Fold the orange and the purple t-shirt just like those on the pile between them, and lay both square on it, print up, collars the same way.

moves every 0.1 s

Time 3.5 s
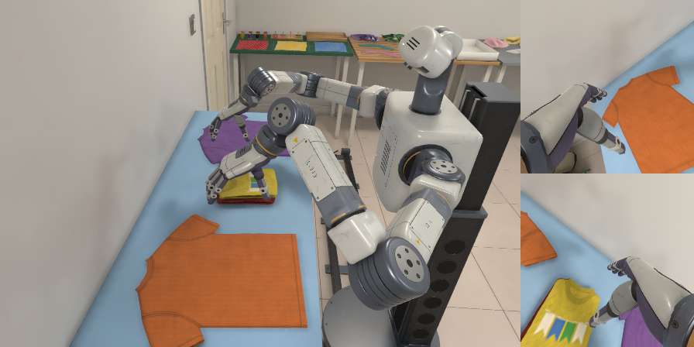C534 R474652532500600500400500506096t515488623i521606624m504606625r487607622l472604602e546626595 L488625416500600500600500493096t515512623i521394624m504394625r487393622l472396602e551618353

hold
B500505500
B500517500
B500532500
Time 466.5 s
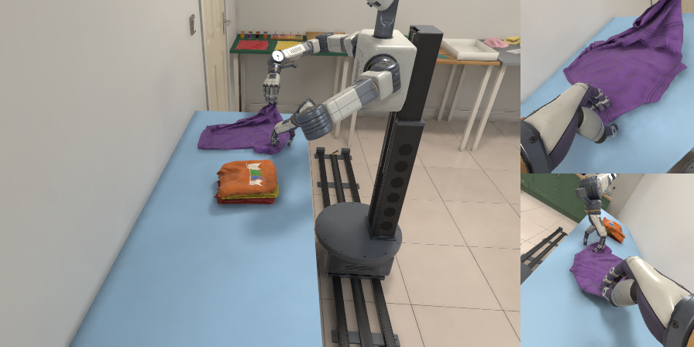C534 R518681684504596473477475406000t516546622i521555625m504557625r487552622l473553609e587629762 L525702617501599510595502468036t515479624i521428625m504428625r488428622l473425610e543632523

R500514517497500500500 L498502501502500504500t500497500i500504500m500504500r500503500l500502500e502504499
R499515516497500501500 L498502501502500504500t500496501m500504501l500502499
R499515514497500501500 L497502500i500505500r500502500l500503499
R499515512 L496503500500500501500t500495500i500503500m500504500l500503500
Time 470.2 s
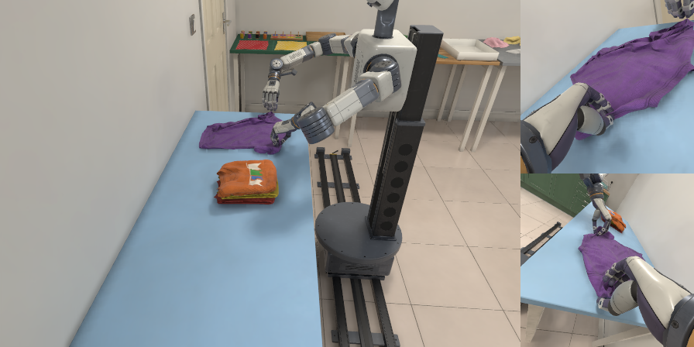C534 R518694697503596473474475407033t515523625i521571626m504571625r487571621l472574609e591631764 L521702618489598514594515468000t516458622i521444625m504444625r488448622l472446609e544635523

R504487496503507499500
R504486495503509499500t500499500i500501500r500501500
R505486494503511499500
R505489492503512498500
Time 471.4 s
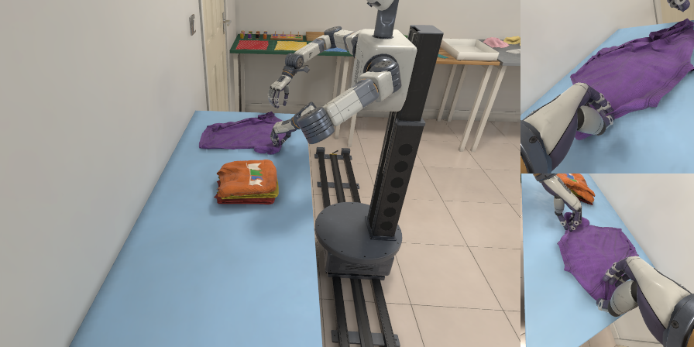C534 R525685685501599487424492436038t515521624i521573626m504574625r487573622l472575609e597623767 L521702618489598514594515468000t516458622i521444625m504444625r488448622l472446609e544635523

R504502491501514498500
R503504492501513498500
R502506493501512499500
R502507494501511499500
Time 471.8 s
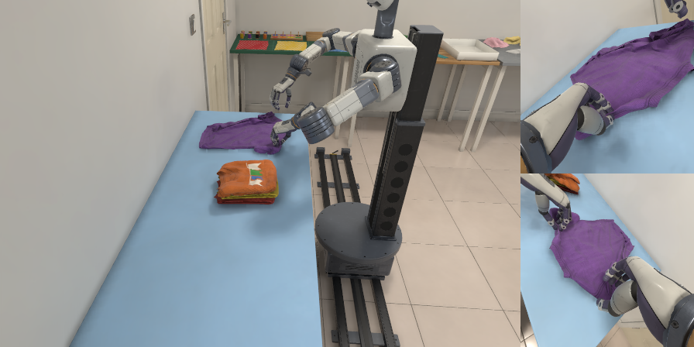C534 R526686682501599488413495451038t515521624i521573626m504574625r487573622l472575609e595626766 L521702618489598514594515468000t516458622i521444625m504444625r488448622l472446609e544635523

R502507496500508499500e494504497
R501505497500506499500e495501499
R500503499
hold
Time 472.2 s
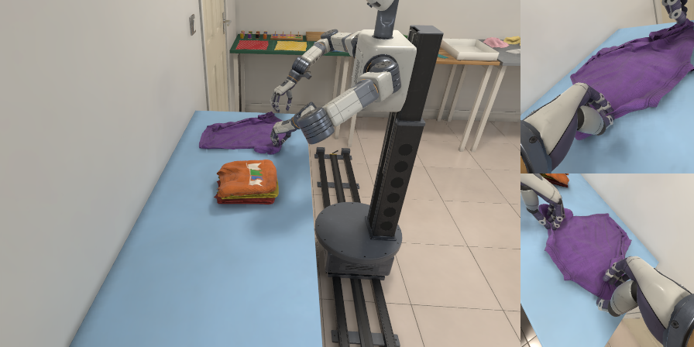C534 R527689681501599489409496459038t515521624i521573626m504574625r487573622l472575609e593627765 L521702618489598514594515468000t516458622i521444625m504444625r488448622l472446609e544635523

hold
hold
R498503500500501500500
R497506499500502500500m500499500
R496510498500503501500
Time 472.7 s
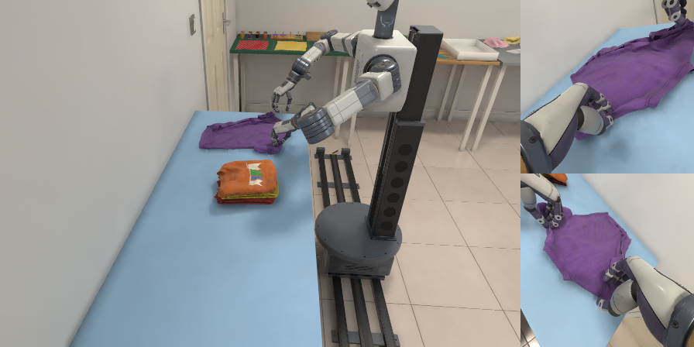C534 R526690681501599489408496460038t515521624i521573626m504573625r487573622l472575609e593628765 L522702618489598514594515468000t516458622i521444625m504444625r488448622l472446609e544635523

R495512498500504501500t500501500
R495513498500504500500
R496512498500503500500
R498512499
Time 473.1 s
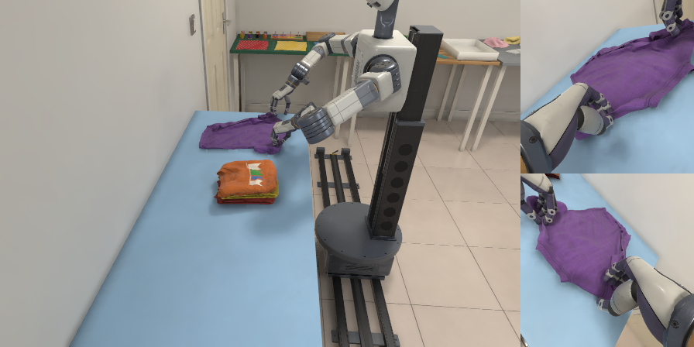C534 R524695680500599489406496465036t515521624i521573626m504573625r487573622l472575609e591631763 L521702618489598514594515468000t516458622i521444625m504444625r488448622l472446609e544635523

R499512500
R500511500
R500511500
R500509500
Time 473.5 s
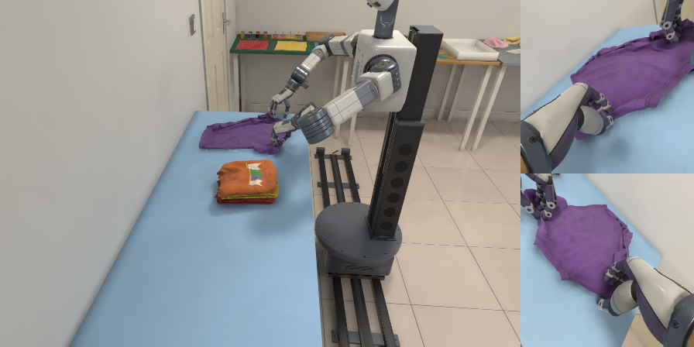C534 R524699680500599489406496465036t515521624i521573626m504573625r487573622l472575609e591634763 L521702618489598514594515468000t516458622i521444625m504444625r488448622l472446609e544635523

R500507500
R500505500
R500504500t500501500i500499500r500495500l500495500
R499503500499500502500t501506499i500497499m500498499r500494500l500494500
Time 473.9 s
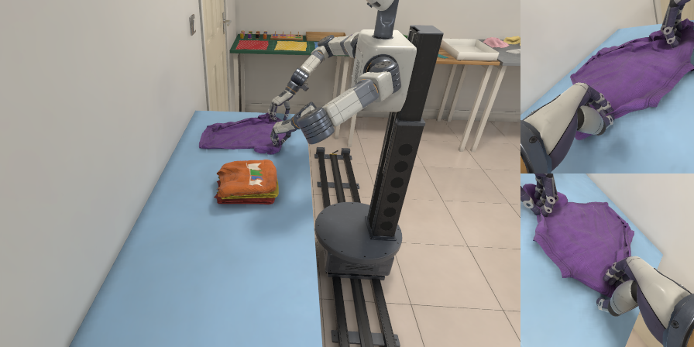C534 R524702680500599489406495465036t515522624i521573626m504572625r487572622l472574609e591635762 L521702618489598514594515468000t516458622i521444625m504444625r488448622l472446609e544635523

R498502499498500504500t500504500i500495500m500496500r500496500l501497500
R498502499498501504500t500504499i500498500m500499500r500497500l501498500
R497502499t501509498i500496499m500498500r500498500l500498500
R496503499500500502500t502516496i500493498m500497499r500497500l500497500
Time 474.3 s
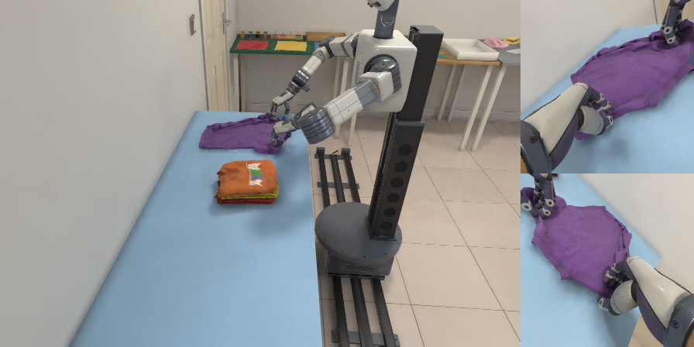C534 R524702679495599487406491466028t515526623i521568625m504570625r487567622l473569609e592635763 L522702618489598514594515468000t516458622i521444625m504444625r488448622l472446609e544635523

R496502499t501511498i500495499
R497500499499500502500t501509498i500495499m500497499r500498500l500498500
R498500500499500502500t500506499i500496500m500497500r500498500l500497500
R498500500499500502500t500506498i500496499m500497500r500498500
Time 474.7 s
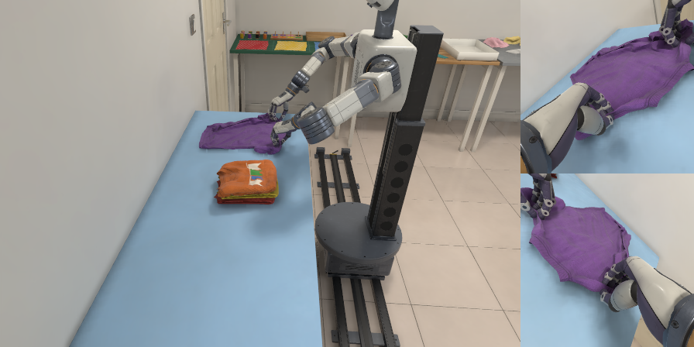C534 R522702679493599486407488466008t516540621i521561624m504565624r487564621l472566609e592636762 L522702618489598514594515468000t516458622i521444625m504444624r488448622l472446609e544635523

R498500499499500503500t500504499i500496499m500497500r500497500l500497500
R498500499499500503500t500504499i500496499m500497500r500497500l500497500
R498501499499500503500t500502500
R498500500499500503500t500503500m500498500r500498500l500498500
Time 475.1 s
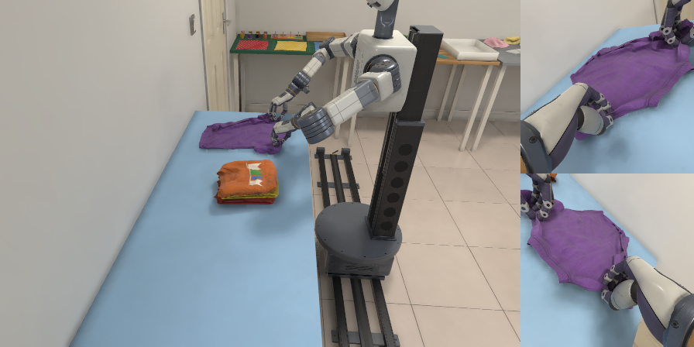C534 R521702679489598485407484466001t516544620i521558623m504561624r487561621l472562609e593637762 L522702618489598514594515468000t516458622i521444625m504444624r488448622l472446609e544635523

R499500499499500502500i499497500m500498500r500498500l500498500
Rt500504499m500498500r500498500l500498500
Rt500504499i500495499m500498500r500498500l500498500 L500501500
R499499500t500505498i500495499m500497500r500498500l500498500 L500500500
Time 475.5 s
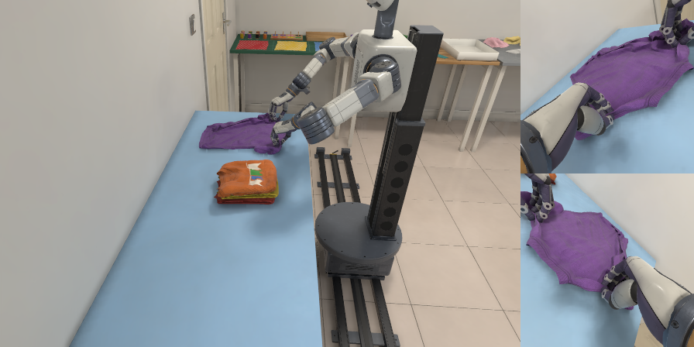C534 R521702678487598484408482466000t516544621i521558624m504559624r487558621l472560609e593637762 L522702618489598514594515468000t516458622i521444625m504444624r488448622l472446609e544635523

R499497500500500499500i500495499r500498500l500498500 L500498500
R500493500501501498500t500506498i500494499r500498500 L500494500
R500490500501503498500i500494498m500498499l500498500 L500490500t500494498i500506498m500503499
R499487500501504498500t501507498r500498500 L499487500t499499500i500504499m500501500e497489500
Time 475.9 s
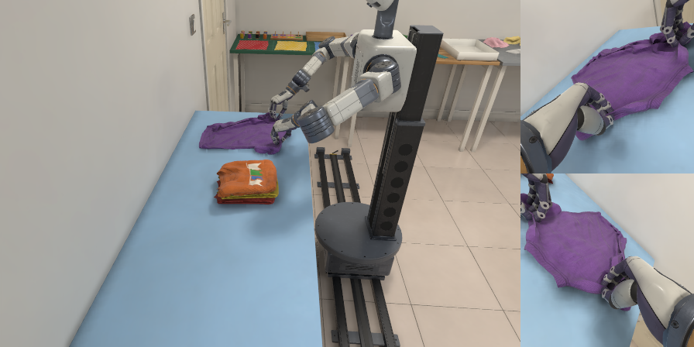C534 R521700678489598485407484468000t516544621i521557625m504557624r487556621l472558609e592636762 L522700618490598514594515468000t516458622i521444625m504444625r488448622l472446609e544634523

R499485500500504498500i499493498m500498500l500498500 L498485500500499499500
R498482500500505498500 L495481500500497498500t500498499r500501500l500501500
R496480501501506499500t501507497r500499500 L493479500500496498500t500497499m500502499
R495481500501506499500t501508497i500492497m500499500r500499500l501499500 L491481500499496498500
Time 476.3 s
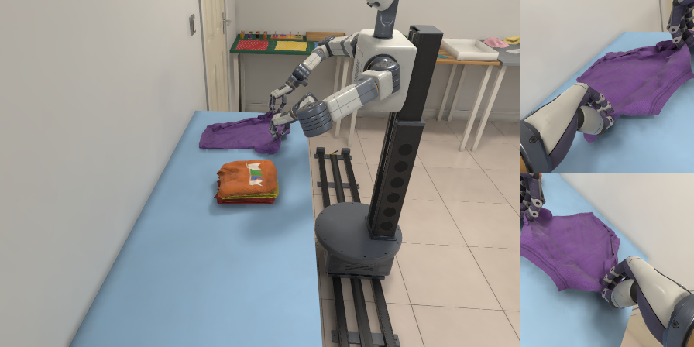C534 R520692679490599487404487475000t516544621i520557625m504555624r487554621l472556609e591635763 L520692618491599514595512472000t516460623i521445625m504444625r488449622l472447609e542629523

R496485500500505499500 L493485500499496498500
R498492500r500499500 L496492500
R499497500500501500500m500498499l500499500 L499497500
Rt501508497
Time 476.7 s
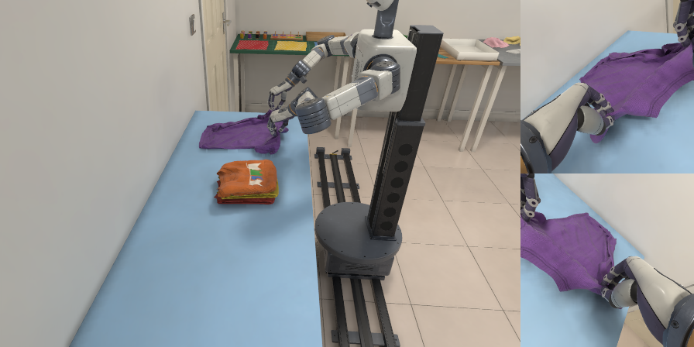C534 R519688679490599487403487479000t516545621i521557625m504555624r487553621l473555609e590634762 L518689618492599513596511475000t516460623i521445625m504444625r488449622l472447609e541627523

hold
hold
hold
hold
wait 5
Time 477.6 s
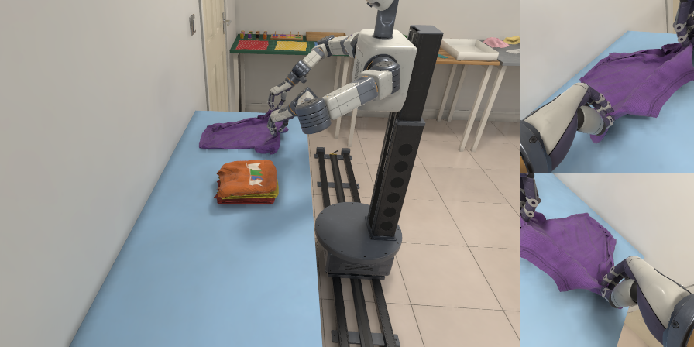C534 R519688679490599487403487479000t516545621i521557625m504554623r487553621l473554609e590634762 L518689618492599513596511475000t516460623i521445625m504444625r488449622l472447609e541627523

R498496500 L497496500
R495491499500501500500 L494490499
R491484499 L490484499500499501500e498487500
R489480499500501500500e490491498 L487480499
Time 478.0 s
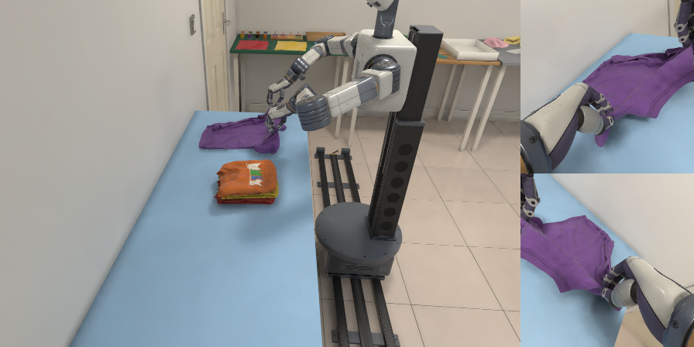C534 R516684678490599487403487480000t516545621i521557625m504554623r487553621l473554609e588633762 L515684618491599513596512476000t516460623i521445625m504445625r488449622l472447609e541624523

R485474499501502500500 L483474498500498501500
R483469498 L480469498
R482467497500502501500 L479468497499498500500
R481467498500502501500 L479467498499498501500
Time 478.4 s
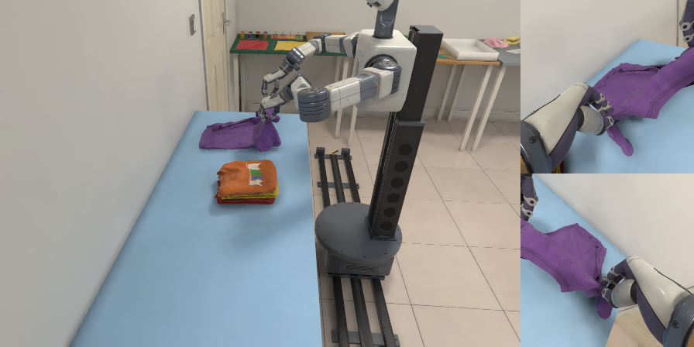C534 R509671678489599488402487482000t516545621i521557625m504554623r487553621l473554609e582629760 L507672617491599512597512478000t516459623i521445625m504445625r488449622l472447609e541617522

R481467498501502500500 L479467498
R480466498501502500500 L479466498500499501500
R480467497500502501500 L479467497500499501500e501479499
R480467498500502501500 L479467497500499501500e501477500
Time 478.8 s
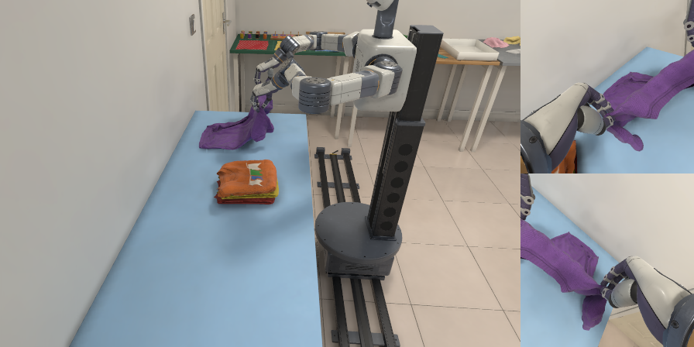C534 R502659677488599489402486485000t516545621i521557625m504554623r487553621l473554609e575626757 L499659616489599511597513479000t516459623i521445625m504445625r488449622l472447609e541609522

R481467498500502501500 L479467497500499502500
R480466498501503501500e482485491 L479466497500499502500
R480466497501503501500 L479467497
R480466496501503502500 L478467497500499502500
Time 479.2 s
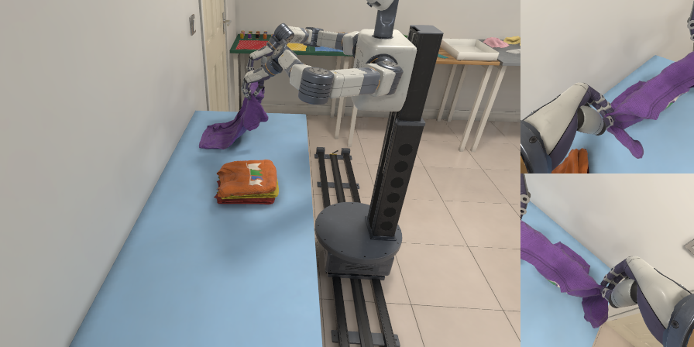C534 R493644676486599490402485488000t516545621i521557625m504554623r487553621l473554609e568620753 L490644615487599511597515480000t516459623i521445625m504445625r488449622l472447609e541602523

R480468497500502502500 L479467497
R479467497500502502500 L479466497499500502500
R479466497500503502500 L479467497499500502500
R480467497500503502500 L479467497500499502500e500485505
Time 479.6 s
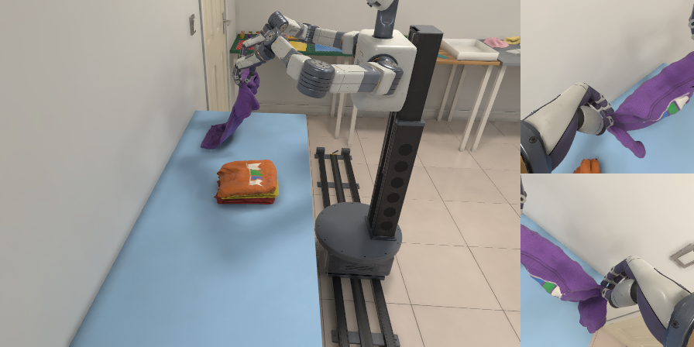C534 R484630675483598491402483492000t516545621i521557625m504554623r487553621l473554609e560615748 L481630614484598510597518481000t516459623i521445625m504445625r488449622l472447609e541597525

R480467497500502502500 L479467496500499502500e500484506
R480467497500502503500 L479467497500500503500
R480466498 L479467498500500503500
R480467499501501503500 L479467498501499502500
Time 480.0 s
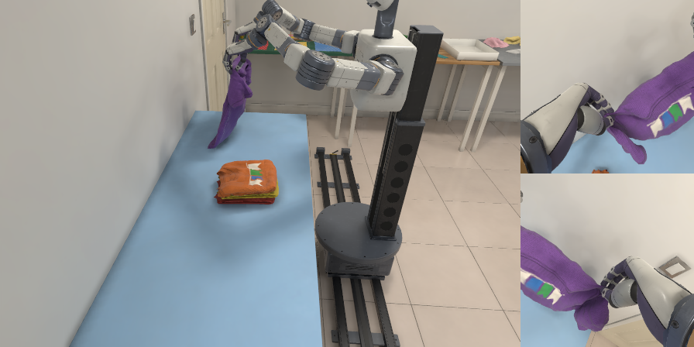C534 R477618674481598491402480494000t516545621i521557625m504554623r487553621l473554609e555609742 L473618613481598510596520481000t516459623i521445625m504445625r488449622l472447609e540591528

R480468499500501502500e490482487 L479467497501499502500
R480467499500501502500e490479485 L480467498500499502500
R481467499500501503500 L481468498500499503500
R481468499500501503500 L481468499
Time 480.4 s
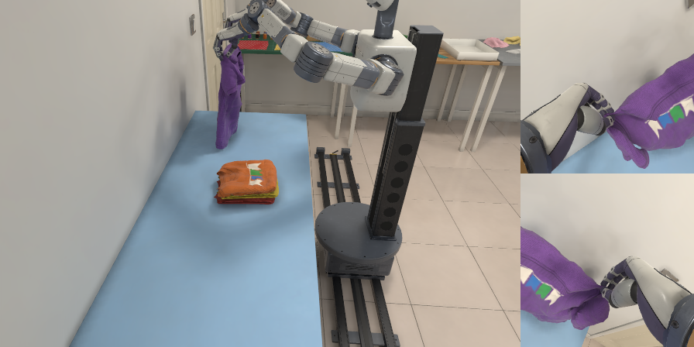C534 R468603673477597492403477495000t516545621i521557625m504554623r487553621l473554609e550602736 L463603612478597511596523483000t516459623i521445625m504445625r488449622l472447609e539587533

R482470499500501503500 L482470499500500502500e498487513
R484473499 L484473499500500502500e499486512
R486477500500500502500 L486477499501499503500
R488479500500500502500 L488479499
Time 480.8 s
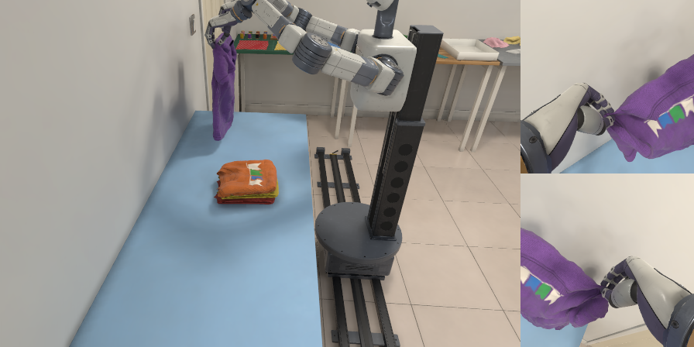C534 R461592673475596492403474496000t516545621i521557625m504554623r487553621l473554609e547595730 L457592611476596511595526484000t516459623i521445625m504445625r488449622l472447609e538582538

R490484500 L490483500
R492486500500500502500 L492486500500500501500
R494490500 L494490500
R496492500 L496492500500500501500
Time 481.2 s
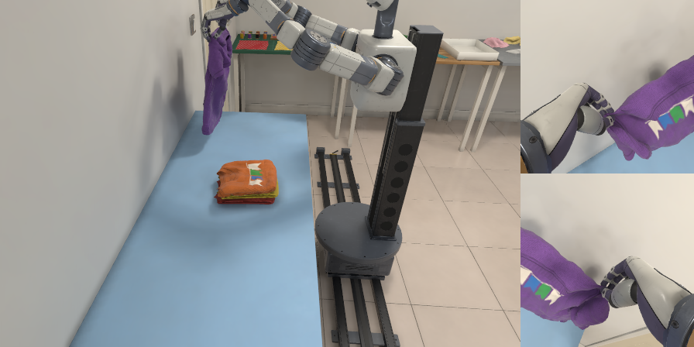C534 R458587673473596492404473496000t516545622i521557625m504554623r487553621l473554609e546593726 L454587611475596512595527484000t516459623i521445625m504445625r488449622l472447609e537580541

hold
hold
hold
hold
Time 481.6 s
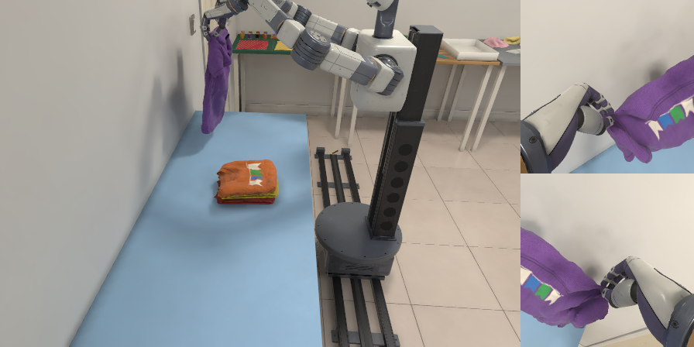C534 R457586673473596492404472496000t516545622i521557625m504554623r487553621l473554609e545592726 L453586611474596512595527484000t516459623i521445625m504445625r488449622l472447609e537580542

hold
hold
hold
hold
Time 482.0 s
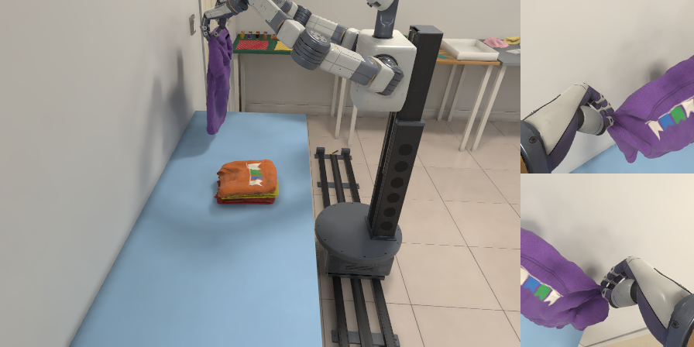C534 R457586673473596492404472496000t516545622i521557625m504554623r487553621l473554609e545592726 L453586611474596512595527484000t516459623i521445625m504445625r488449622l472447609e537580542

hold
hold
hold
hold
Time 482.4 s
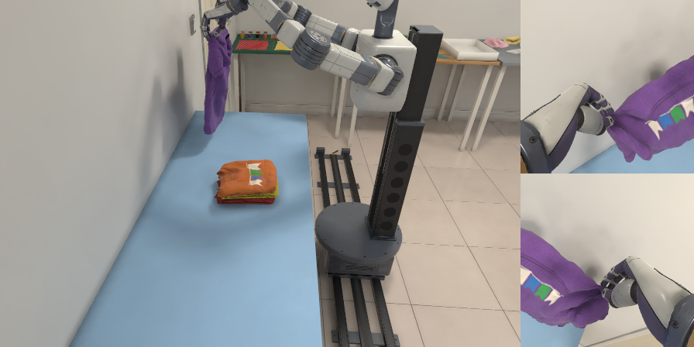C534 R457586673473596492404472496000t516545622i521557625m504554623r487553621l473554609e545592726 L453586611474596512595527484000t516459623i521445625m504445625r488449622l472447609e537580541

hold
hold
hold
hold
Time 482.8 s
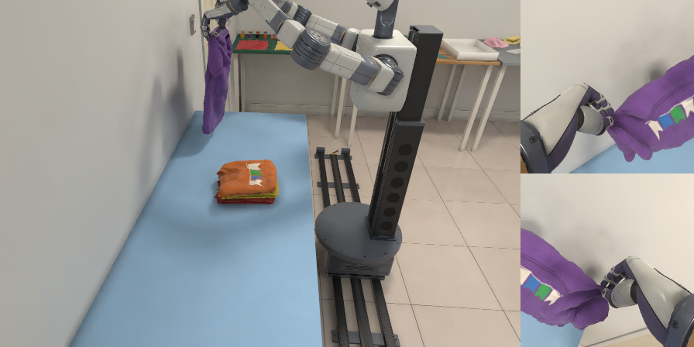C534 R457586673473596492404472496000t516545622i521557625m504554623r487553621l473554609e545592726 L453586611474596512595527484000t516459623i521445625m504445625r488449622l472447609e537580541

hold
hold
hold
hold
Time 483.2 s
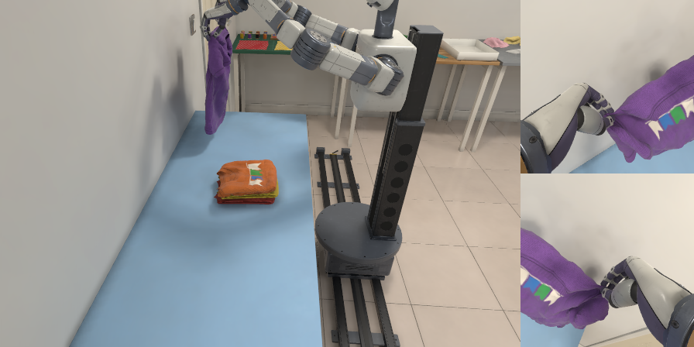C534 R457586673473596492404472496000t516545622i521557625m504554623r487553621l473554609e545592726 L453586611474596512595527484000t516459623i521445625m504445625r488449622l472447609e537580541

hold
hold
hold
hold
hold
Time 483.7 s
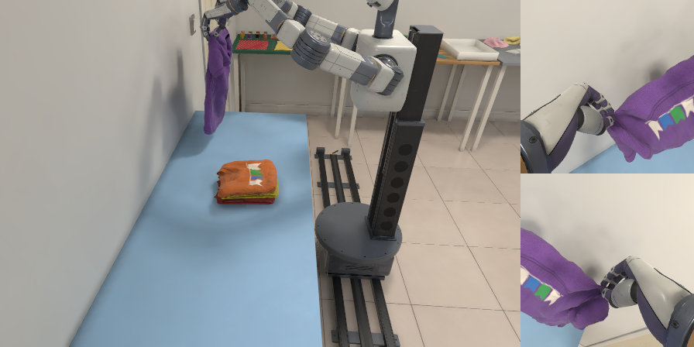C534 R457586673473596492404472496000t516545622i521557625m504554623r487553621l473554609e545592726 L453586611474596512595527484000t516459623i521445625m504445625r488449622l472447609e537580541

hold
hold
hold
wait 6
R496500498500499500500 L497500498
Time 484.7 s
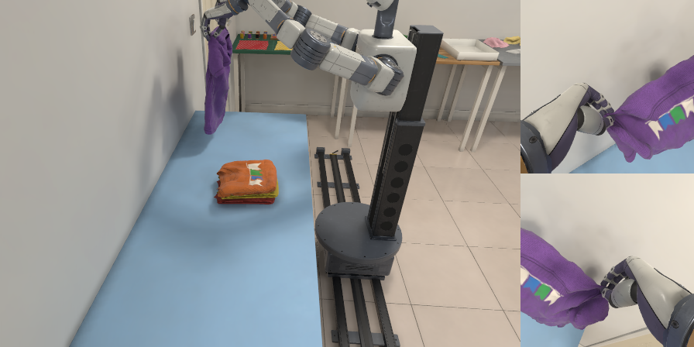C534 R457586673473596492404472496000t516545622i521557625m504554623r487553621l473554609e545592726 L453586611474596512595527484000t516459623i521445625m504445625r488449622l472447609e537580542

R491500495500498501500 L494500495500500501500
R485501491500496501500 L491501492
R481503489500494501500 L488503489500500502500
R477504487499493502500 L486504487500500502500
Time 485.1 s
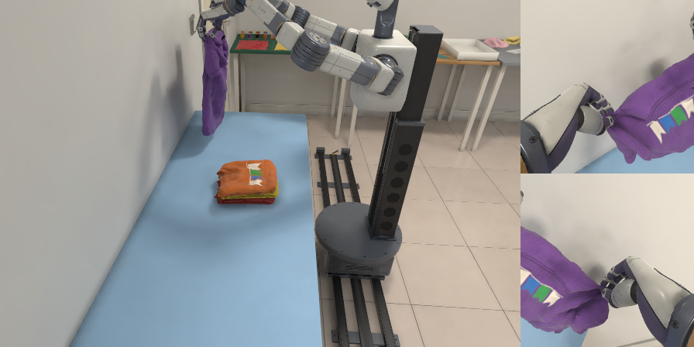C534 R451587669472595490405471489000t516545622i521557625m504554623r487553621l473554609e543592721 L449587608472595511594529483000t516459623i521445625m504445625r488449622l472447609e537581541

R475505487499492503500 L484505485501500502500
R476506488500492503500 L484506487501501502500
R477508489500492503500 L484507488500501503500
R479508491499493503500 L486509491500501503500
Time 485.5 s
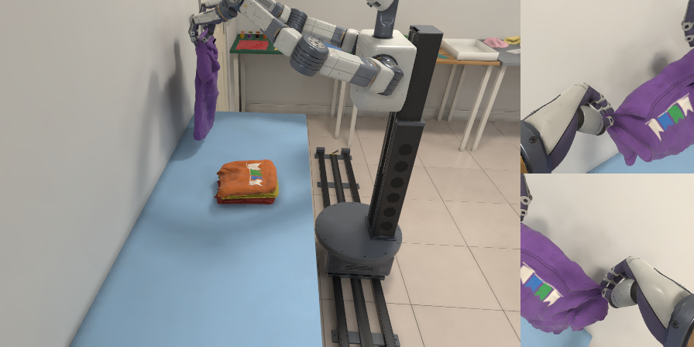C534 R441590664470594486408468479000t516545622i521557625m504554623r487553621l473554609e539594714 L443590603469594512593533483000t516459623i521445625m504445625r488449622l472447609e536584540

R482508493499493502500 L487509493500501502500
R485509496500494502500 L489509496500502502500
R487511498500494502500 L489510498501502502500
R488513500499495502500 L489513498501503502500
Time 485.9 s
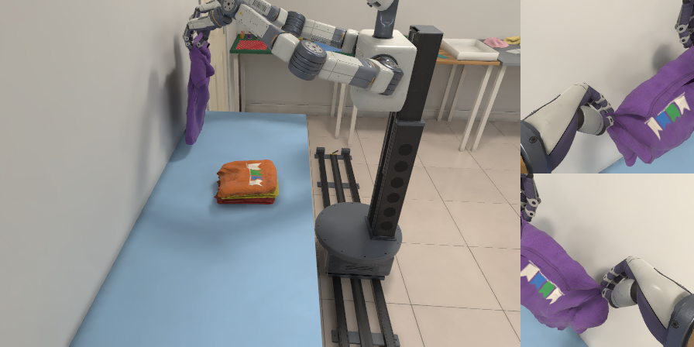C534 R435594663469594482411465471000t516545622i521557625m504554623r487553621l473554609e537596709 L438594601467593514592535481000t516459623i521445625m504445625r488449622l472447609e535587539

R489514500499495502500 L490515499500504502500
R491516500499496502500 L491516499500505502500e499508497
R493516500499496502500 L492516499501505502500
R496515500500496501500 L496516499501505501500
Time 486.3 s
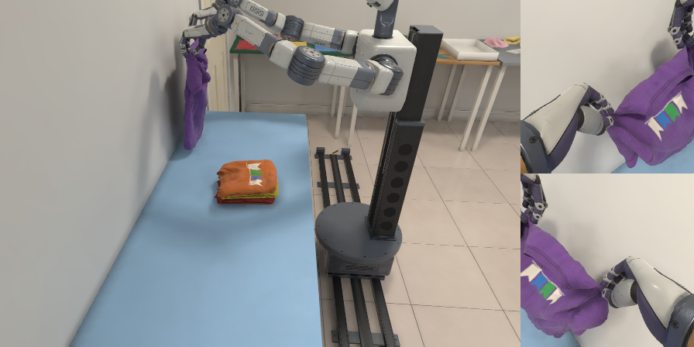C534 R431600662468592479414463466000t516545622i521557625m504554623r487553621l473554609e536600708 L434600601466593517589537475000t516459623i521445625m504445625r488449622l472447609e534591538

R499515501500496500500 L500515500500505500500
R504514500501496499500e501507507 L504513500499504499500
R509513501501497498500e503507512 L508513501498503498500
R513512501502497497500e504507513 L513512501498503497500
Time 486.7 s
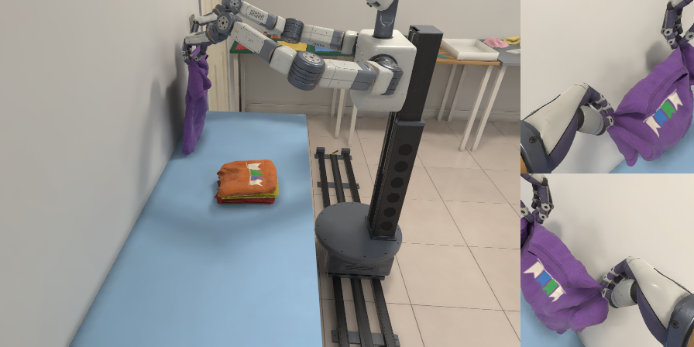C534 R433606663471593479415465461000t516545622i521557625m504554623r487553621l473554609e536603710 L436606601469593517588535469000t516459623i521445625m504445625r488449622l472447609e535594536

R515512501503497497500e502505512 L515512501498503496500
R516513500503497496500 L516513501498503495500
R516514500503497496500 L516515501497503495500
R517515501503497496500 L517515501497503496500
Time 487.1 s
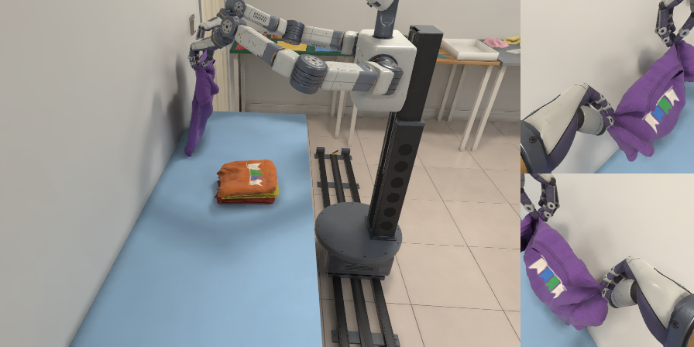C534 R440612663476596482415471456000t516545621i521557625m504554623r487553621l473554609e538606715 L443612601475596515589529464000t516459623i521445625m504445625r488449622l472447609e536596533

R518515501504497496500 L518515502497503496500
R519516501504497495500 L519516501497502495500
R519517500504497495500 L519517501496502495500
R520518500504498496500 L519517501496502495500
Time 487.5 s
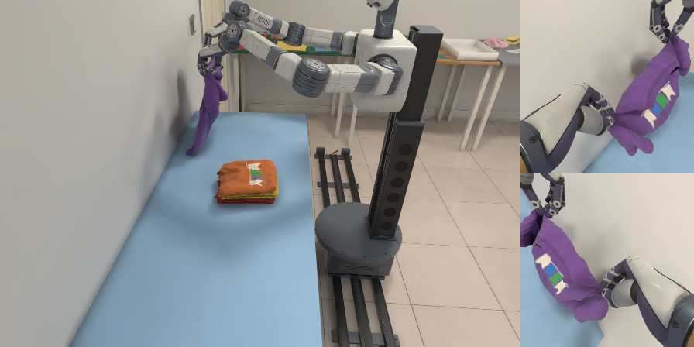C534 R448618663483598487415479451000t516545621i521557625m504554623r487553621l473554609e540609720 L451619602481598511589521460000t516459623i521445625m504445625r488449622l472447609e538598529

R519518500504498496500t501508497 L519517502497502495500
R519518501504498496500 L519517502497502495500e504499494
R518517501504498495500 L519518502496502495500
R518518500504499495500i499491497r500499500 L518518501496502496500
